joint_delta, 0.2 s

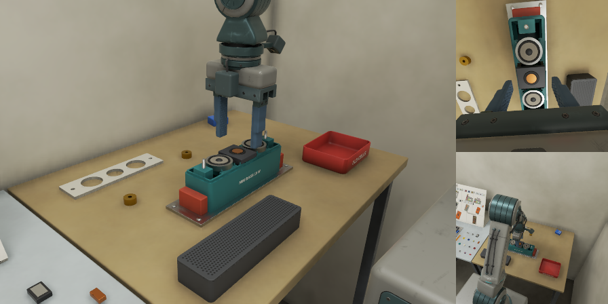R joints 1 25 14 120 -11 36 104, 479 75 903, 0 -1 -100, -99 -10 0, 65. Torso joints 511. Camera 70 514 1138, 64 -65 -41, -70 -71 2

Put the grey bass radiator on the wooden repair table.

R491525489505491471508500
